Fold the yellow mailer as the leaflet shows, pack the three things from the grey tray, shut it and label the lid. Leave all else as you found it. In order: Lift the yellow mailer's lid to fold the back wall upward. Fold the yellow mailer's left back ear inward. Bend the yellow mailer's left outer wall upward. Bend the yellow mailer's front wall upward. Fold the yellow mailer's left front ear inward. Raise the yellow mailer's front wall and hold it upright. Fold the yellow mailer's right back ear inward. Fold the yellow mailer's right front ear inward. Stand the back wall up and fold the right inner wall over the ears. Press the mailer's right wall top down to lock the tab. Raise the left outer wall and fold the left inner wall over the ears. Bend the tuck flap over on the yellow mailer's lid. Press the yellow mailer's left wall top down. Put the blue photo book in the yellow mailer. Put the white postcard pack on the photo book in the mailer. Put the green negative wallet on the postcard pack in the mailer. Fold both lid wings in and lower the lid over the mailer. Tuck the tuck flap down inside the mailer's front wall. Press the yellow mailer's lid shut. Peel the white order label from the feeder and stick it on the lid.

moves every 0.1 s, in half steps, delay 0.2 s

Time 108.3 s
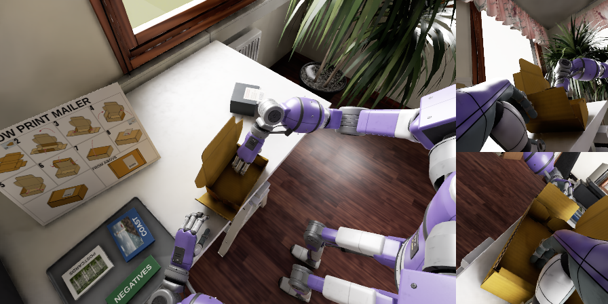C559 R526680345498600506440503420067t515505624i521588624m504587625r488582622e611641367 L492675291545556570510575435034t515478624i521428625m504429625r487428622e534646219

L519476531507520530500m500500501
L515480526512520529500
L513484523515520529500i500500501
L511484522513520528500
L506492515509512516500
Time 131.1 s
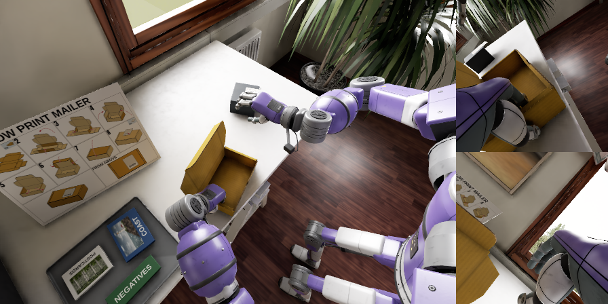C559 R522633370457580542430441540042t515519624i521575626m504575625r488576622e621620385 L495679301498600498449497414004t515457623i521438624m504439624r488441619e522636223

R532502569483498465500e534438525 L486502485498496501500
R532504569483500465500 L498502497
R529502568483500468500
R521500547486500478500
R510500520
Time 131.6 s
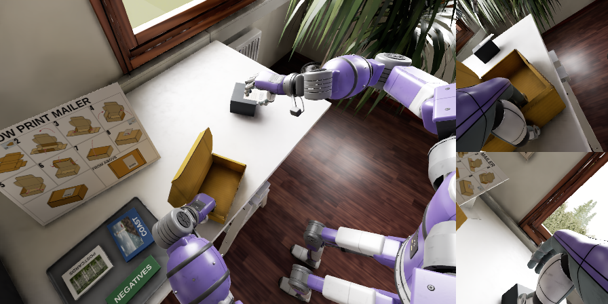C559 R531634388484594529416471546042t515519624i521575626m504575625r488576622e630605391 L490679296498600497453497412004t515457623i521438624m504439624r488441619e521635220

hold
R500500500502500499500
hold
hold
hold
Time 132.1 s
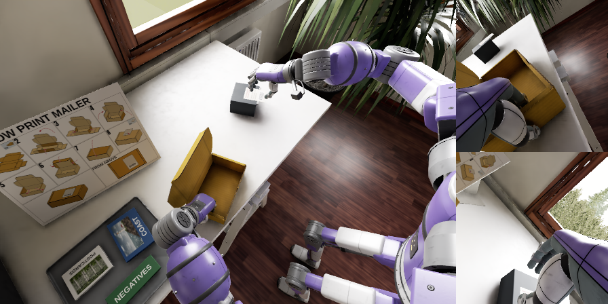C559 R534633392490596525414479547042t515519624i521575626m504575625r488576622e631604391 L490679296498600497453496412004t515457623i521438624m504439624r488441619e521635220

B505503498
B517511492
B530519486
B537523484
B534521485
B523514490
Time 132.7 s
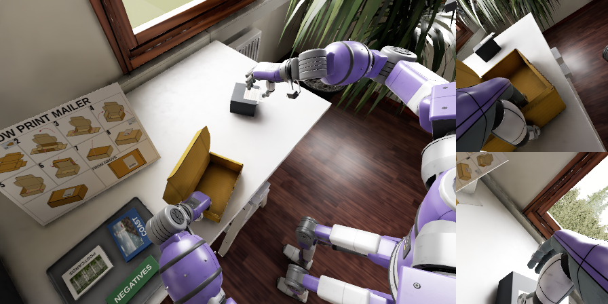C559 R528633393491596526416479550042t515519624i521575626m504575625r488576622e623604390 L481679298498600497451496413004t515457623i521438624m504439624r488441619e508635223

L506502501500500500500
hold
hold
R500500500
hold
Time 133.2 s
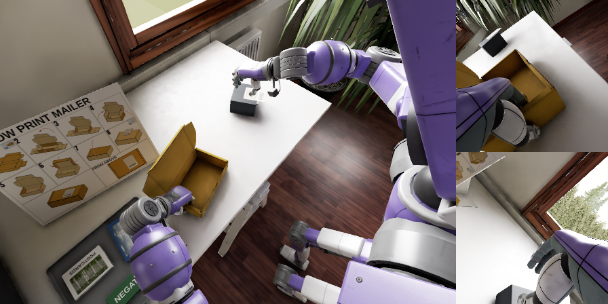C559 R521634395492596526417479552042t515519624i521575626m504575625r488576622e618604389 L472679301498600497449497414004t515457623i521438624m504439624r488442619e500635225

hold
hold
L500500500t499485494i499510497m501504499r501503499
Lt500497499i500502500m500501500r500501500
Lt500501500i500499500m500499500r500499500
Lt500501500i500499500m500498500r500499500
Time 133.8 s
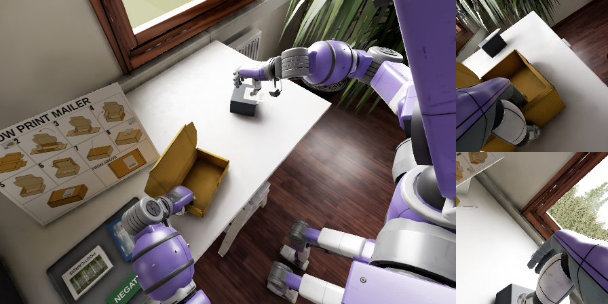C559 R521634395492596526417479552042t515519624i521575626m504575625r488576622e618604389 L473679301498600497449497414005t515458623i521437625m504439625r488441619e500635225

Lt500502500i500498500m500498500r500498500
Lt500502500i500498500m500497500r500497500
Lt500503500i500497500
Lt500502500m500500499r500499500
Lt500506500m500501500r500500501
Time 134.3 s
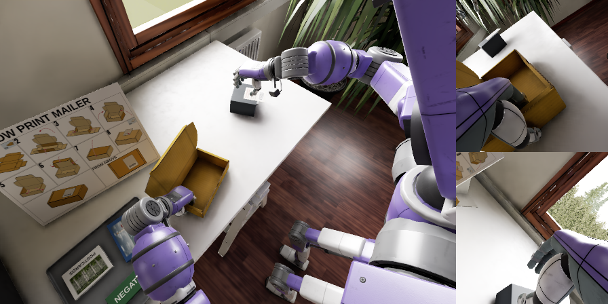C559 R521634395492596526417479552042t515519624i521575626m504575625r488576622e618604389 L473679301498600497449497414012t516461623i521434625m504435625r488438619e500635225

Lt500507500r500499501
L501492502502498499500t500507501i500501501m500500501r500498502
L503472503502494499500i500502501
L503456503506492498500i500503500
L501448504509492495500t500501500
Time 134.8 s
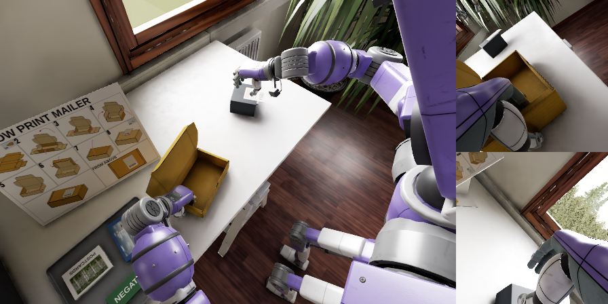C559 R521634395492596526417479552042t515519624i521575626m504575625r488576622e618604389 L473677302499600498450498413020t515470624i521433626m504436625r488436621e500635224

L500450503514492491500
L500454500524494488500t500501500
L500464497531496487500
L499480498531494487500r499499500
L500490503534490487500
